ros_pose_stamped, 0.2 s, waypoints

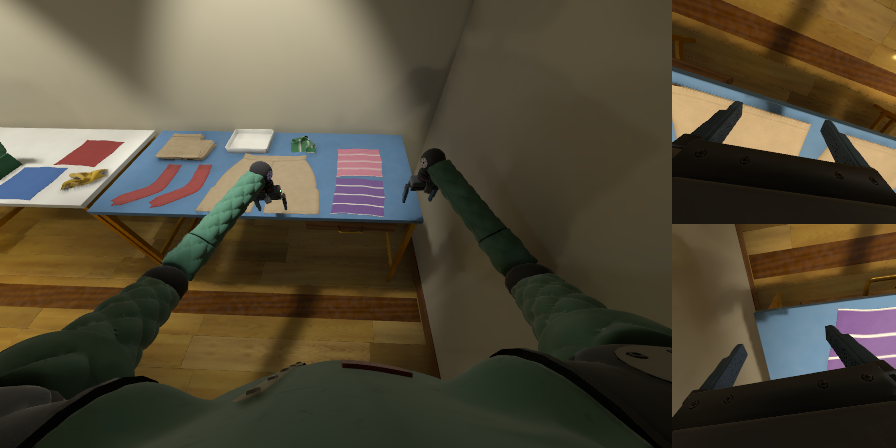R 824 -418 936, 0 0 -100, 0 100 0, 110. L 863 244 882, 0 0 -100, 0 100 0, 110. Base. Camera 140 -9 1667, 61 -4 -79, -6 -100 0
right_pose: {position: {x: 0.8241, y: -0.4180, z: 0.9357}, orientation: {x: 0.000, y: -1.000, z: -0.001, w: 0.001}}
right_gripper: {position: 0.1100}
left_pose: {position: {x: 0.8625, y: 0.2444, z: 0.8824}, orientation: {x: 0.000, y: -1.000, z: -0.002, w: 0.001}}
left_gripper: {position: 0.1100}
base: {forward: 0.0000, left: 0.0000, turn_left: 0.000}

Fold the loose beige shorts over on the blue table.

right_pose: {position: {x: 0.8241, y: -0.4169, z: 0.9362}, orientation: {x: 0.000, y: -1.000, z: 0.000, w: 0.001}}
left_pose: {position: {x: 0.8625, y: 0.2454, z: 0.8823}, orientation: {x: 0.000, y: -1.000, z: -0.002, w: 0.001}}
base: {forward: 0.0065, left: 0.0109, turn_left: -0.010}
